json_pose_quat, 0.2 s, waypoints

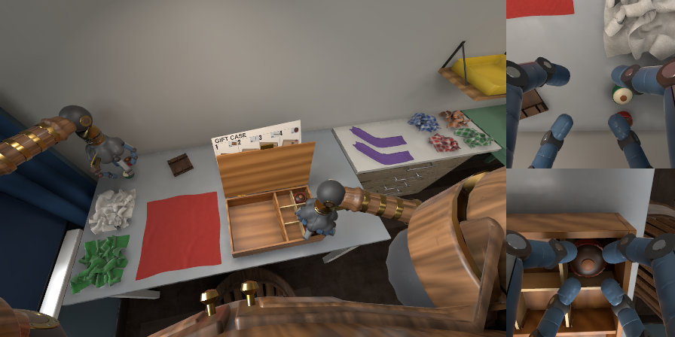R 318 -304 90, -4 -3 -100, -70 72 0, 46, tips 0 -34 176, 32 0 176, 0 32 176, -31 0 176. L 695 450 187, 0 0 -100, -69 72 1, 70, tips 0 45 179, 44 0 179, 0 -45 178, -45 0 179. Base. Camera 105 -13 910, 55 -11 -83, -19 -98 0
{"right": {"position": [0.318, -0.304, 0.090], "rotation": [0.024, 0.377, -0.926, 0.008], "gripper": 0.046, "thumb": [0.000, -0.034, 0.176], "index": [0.032, 0.000, 0.176], "middle": [0.000, 0.032, 0.176], "ring": [-0.031, 0.000, 0.176]}, "left": {"position": [0.695, 0.450, 0.187], "rotation": [0.001, 0.374, -0.928, -0.003], "gripper": 0.070, "thumb": [0.000, 0.045, 0.179], "index": [0.044, 0.000, 0.179], "middle": [0.000, -0.045, 0.178], "ring": [-0.045, 0.000, 0.179]}, "base": [0.000, 0.000, 0.000]}

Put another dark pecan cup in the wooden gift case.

{"right": {"position": [0.318, -0.304, 0.093], "rotation": [0.023, 0.378, -0.926, 0.008], "gripper": 0.058, "thumb": [0.000, -0.040, 0.179], "index": [0.039, 0.000, 0.179], "middle": [0.000, 0.039, 0.179], "ring": [-0.039, 0.000, 0.179]}, "left": {"position": [0.695, 0.449, 0.187], "index": [0.045, 0.000, 0.179]}}
